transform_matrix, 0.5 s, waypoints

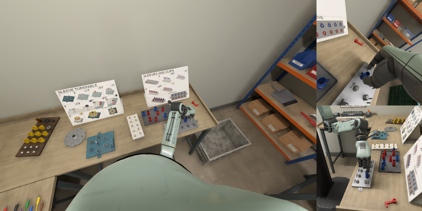R 531 -383 81, 2 -3 -100, 20 -98 3, 15, tips 19 33 149, 20 80 150, 8 53 83, -13 49 76. Base. Head -17 52. Camera 101 -23 884, 59 -18 -79, -29 -96 0
matrix: 0.979 0.202 0.016 0.531 0.202 -0.979 -0.032 -0.383 0.009 0.034 -0.999 0.081; gripper: 0.015; thumb: 0.019 0.033 0.149; index: 0.020 0.080 0.150; middle: 0.008 0.053 0.083; ring: -0.013 0.049 0.076
base: 0.000 0.000 0.000
head: -0.298 0.908

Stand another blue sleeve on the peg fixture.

matrix: 0.911 0.412 0.015 0.602 0.412 -0.911 -0.031 -0.298 0.001 0.035 -0.999 0.099; thumb: 0.019 0.032 0.149; middle: 0.007 0.053 0.089; ring: -0.013 0.049 0.080
